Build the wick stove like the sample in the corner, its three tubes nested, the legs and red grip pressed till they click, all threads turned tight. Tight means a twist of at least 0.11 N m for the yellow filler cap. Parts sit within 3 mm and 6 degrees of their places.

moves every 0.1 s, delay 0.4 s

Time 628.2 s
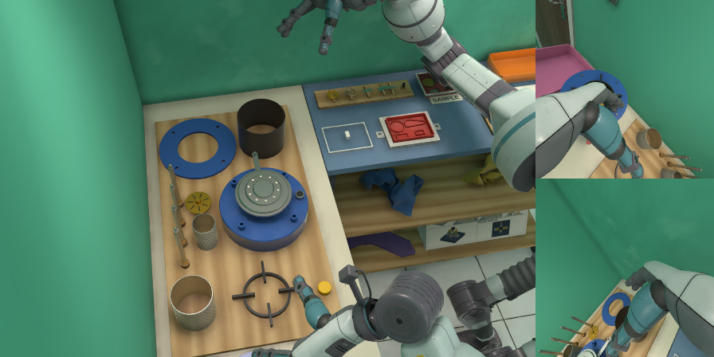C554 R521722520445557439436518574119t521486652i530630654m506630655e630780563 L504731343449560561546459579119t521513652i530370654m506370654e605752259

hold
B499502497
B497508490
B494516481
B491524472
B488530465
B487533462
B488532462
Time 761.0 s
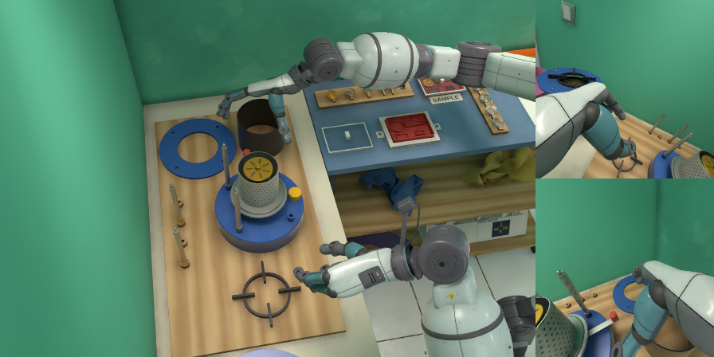C554 R489770488470576443411500546119t520456632i529659631m506657633e638757533 L520741377447565555572500569031t521477653i522406655m509445593e613783291

R506502518500507500500t500509509i500491509m500490509
R510503529500510500500t500511510i500489510m500489510
R513505537500513500500t500510507i500495504m500495504
R514505540500514500500t500502502i500495504m500495503
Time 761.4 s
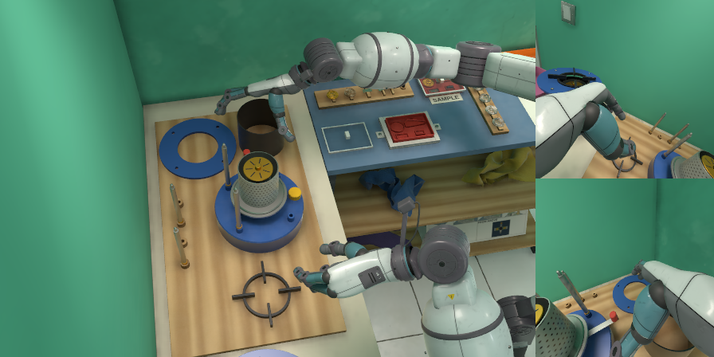C554 R489770489470576443412500547119t521457631i530659631m506658633e639757534 L520741377447565555572500569031t521477653i522406655m509445593e613783291

R513504537500513500500t500499500i500497503e520493511
R509503527500510499500t500498500i500497503e514494508
R506502516500506499500t500501500e508497504
R502502507e503499502
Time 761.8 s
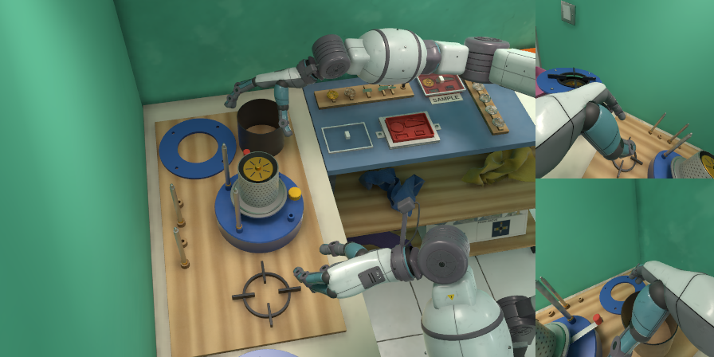C554 R493771502461576448420500560119t521469641i530649641m506648643e648756538 L520741377447565555572500569031t521477653i522406655m509445593e613783291

R500501502501501500500t500499499i500498500
Rt499500500i500500499
Rt500502501i500500499
R500502499t500503502i500498502m500498502
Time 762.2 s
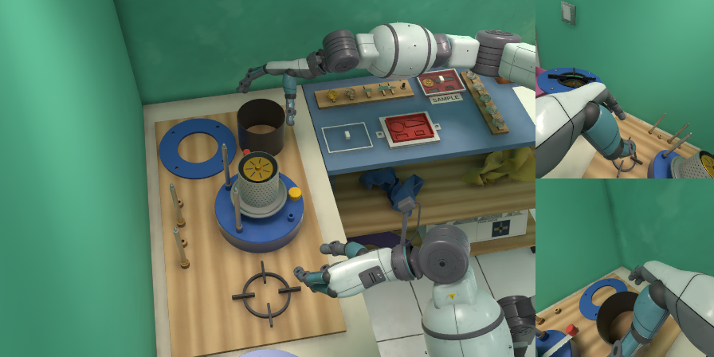C554 R497772512455576453428501570119t522469642i530646644m506646644e652754540 L520741377447565555572500569031t521477653i522406655m509445593e613783291

R498508497t500505503i500499501m500499501
R496514496t500506503i500497502m500498501
R495517495t500500499i500500501m500500501
R496516495t500501501i500498502m500498502
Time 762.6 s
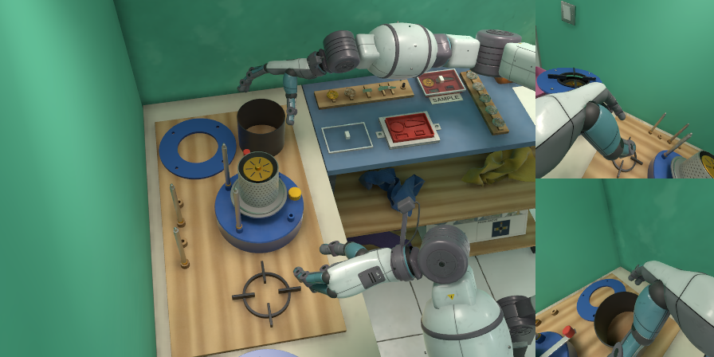C554 R496772513455576454429500570119t521470642i530645643m506646644e652754540 L520741377447565555572500569031t521477653i522406655m509445593e613783291

R497514496t500509503i500493502m500496501
R498511497t500499500i500498501m500499501
Rt500501501i500499501m500499501
Rt501508503i500494503m500497502
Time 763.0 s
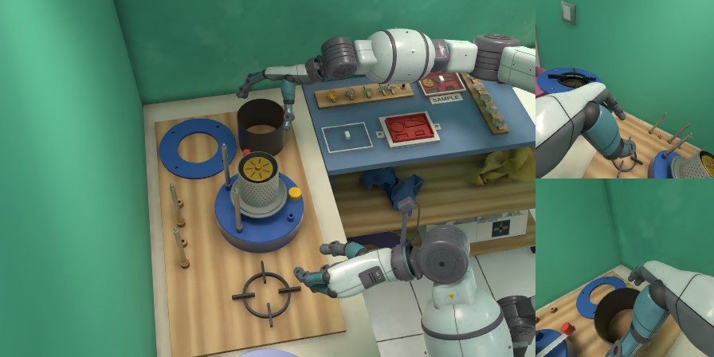C554 R495779511455577454429500570119t521473644i530643646m506644646e651758538 L520741377447565555572500569031t521477653i522406655m509445593e613783291

R500500500t500499499i500501499m500500501
Rm500501500
R500501500t500496499i500502500m500499501
R499503500t500501502m500494503
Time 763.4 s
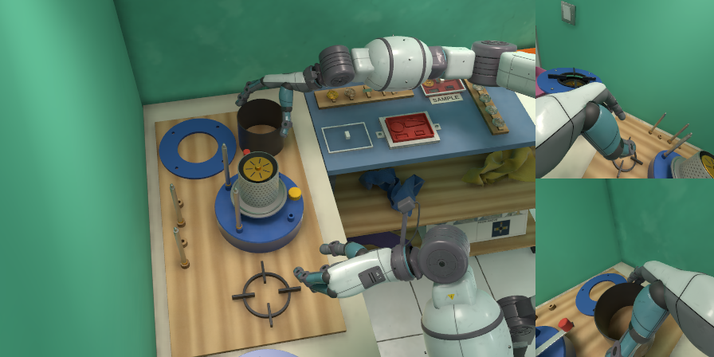C554 R494782510455577454429500570119t521477646i530639648m506641648e650760537 L520741377447565555572500569031t521477653i522406655m509445593e613783291

R499504499499500500500
R499503499t500502502i500496503m500495503
Rt500504502i500496503m500496503
Rt500505503i500495503m500496503
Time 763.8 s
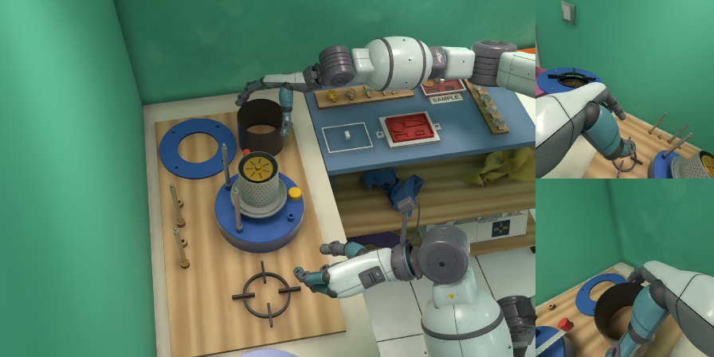C554 R494782510455577454429500570119t521476646i530640647m506641648e650760536 L520741377447565555572500569031t521477653i522406655m509445593e613783291

Rt500501500i500499500m500495502
Rm500494502
Rt500504501i500495502m500499500
Rt500510503i500492503m500498500
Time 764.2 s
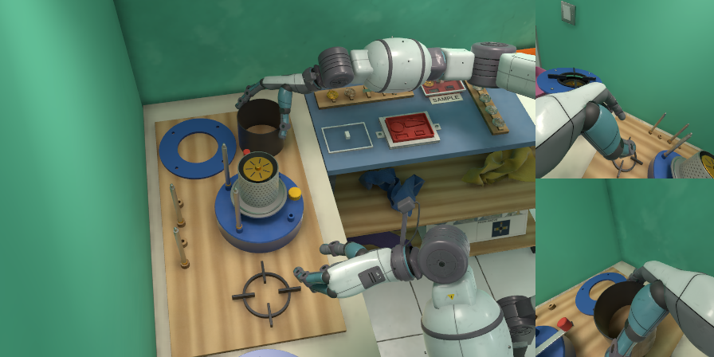C554 R494783510455576454429501570119t521479648i530637650m506633653e650760536 L520741377447565555572500569031t521477653i522406655m509445593e613783291

Rt500515505i500489504m500497500
Rt500517505i500488504m500494501
hold
R500497500
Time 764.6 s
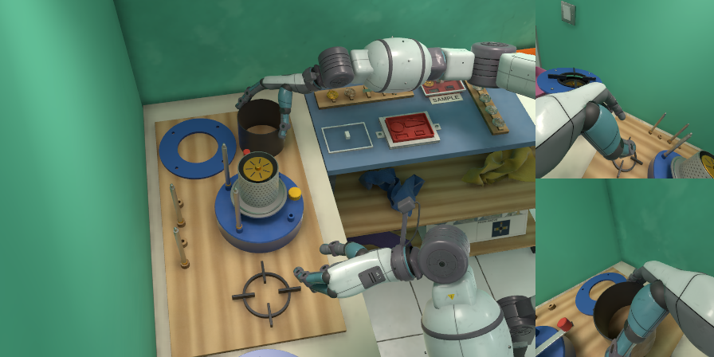C554 R494783510455576454429501570119t521480648i530635651m506631654e650761536 L520741377447565555572500569031t521477653i522406655m509445593e613783291

R500489498i499488504
R499477495
R500461490500501500500e492488504
R501450486501502500500e488486503
R501444483501503500500e485486502
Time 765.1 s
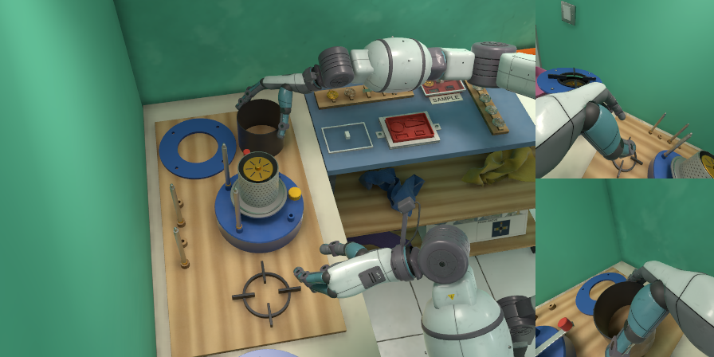C554 R494782510455576454429501570119t521483650i531634651m506631654e650760536 L520741377447565555572500569031t521477653i522406655m509445593e613783291

R500445481500503500500e481487500
R499446482500502500500
R499446482500502500500
R500445482500502500500
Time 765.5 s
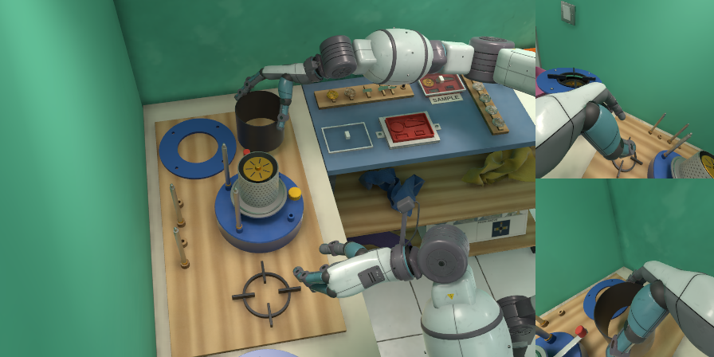C554 R494762504453576455431500572119t521484650i530635651m505632654e645755537 L520741377447565555572500569031t521477653i522406655m509445593e613782291

R501445482500502500500t500512503m501492501
R501445482500502500500e472484493
R500450479500502500500e470484490
R499462470500502500500e469490485
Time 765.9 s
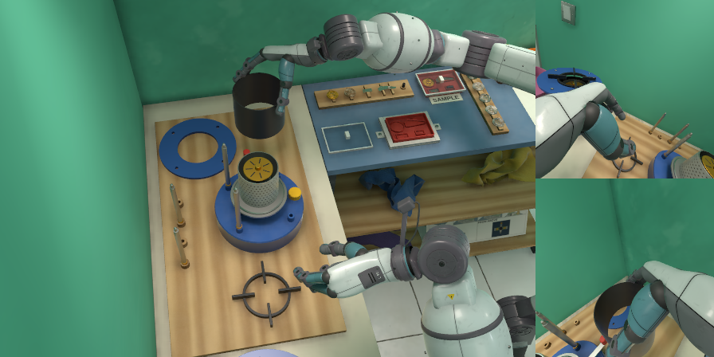C554 R494739496452576457434500575119t521484650i530635651m505632654e635750536 L520741377447565555572500569031t521477653i522406655m509445593e613783291

R499476460500502500500e469497481
R499490450500503500500e470504477
R500500445500503500500e471508474
R500509444500502500500e474511472
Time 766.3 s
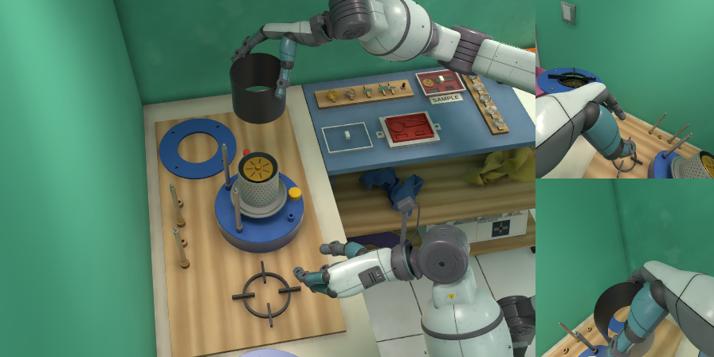C554 R494720489450576459436500577119t521484650i530635651m506632654e623744531 L520741377447565555572500569031t521477653i522406655m509445593e613782291

R500516447500502500500e478514472
R499520450500502500500e481515472
R500523458e487515476
R500525473500501500500e496514486
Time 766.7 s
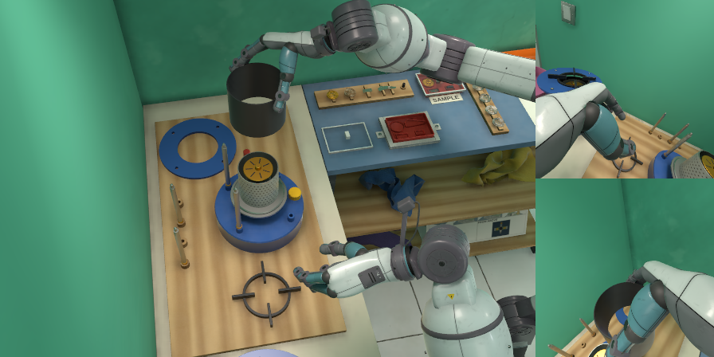C554 R493718465448576461440500580119t521484650i530635651m506632654e611747521 L520741377447565555572500569031t521477653i522406655m509445593e613783291

R500529487e505514495
R500534496e511515501
R501538500e516516504
R501542501e518517504
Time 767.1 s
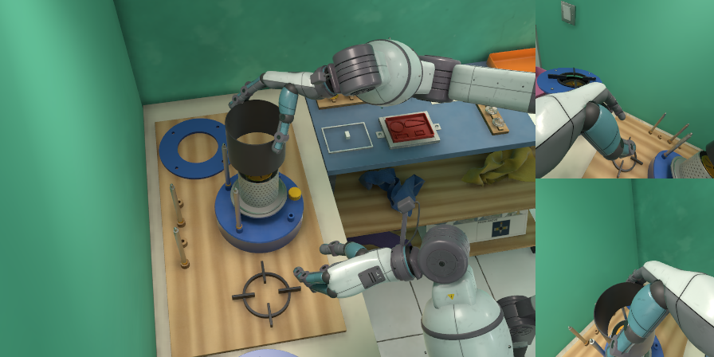C554 R493726448447576462442500581119t521484650i530635651m506632654e605754511 L520741376447565555572500569031t521477653i522406655m509445593e613782291

R500539500e516516503
R500532500e513512502
R500521500
R500508500
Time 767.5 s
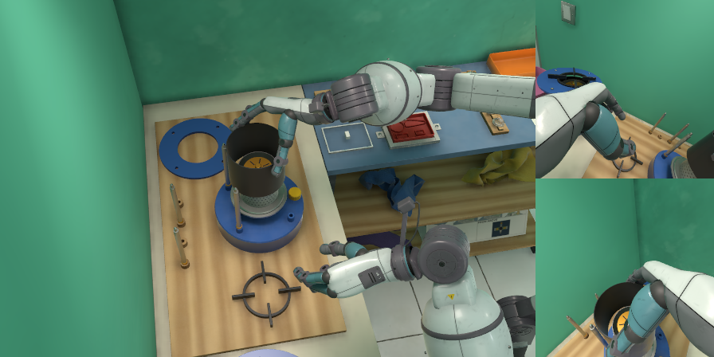C554 R493744447447576463442500581119t521484650i530635651m506632654e611761512 L520741377447565555572500569031t521477653i522406655m509445593e613783291

R501503500
Ri498488504m501492501
hold
hold
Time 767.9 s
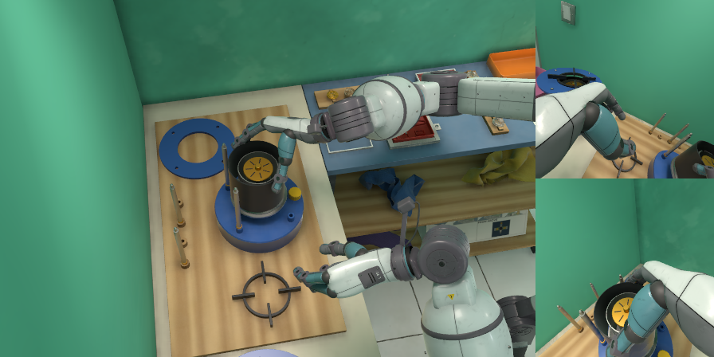C554 R493753446447576462442500581119t521484650i530634651m506632654e615764513 L520741377447565555572500569031t521477653i522406655m509445593e613782291

R501500501
R501501501
R501503500
R501504500501500500500
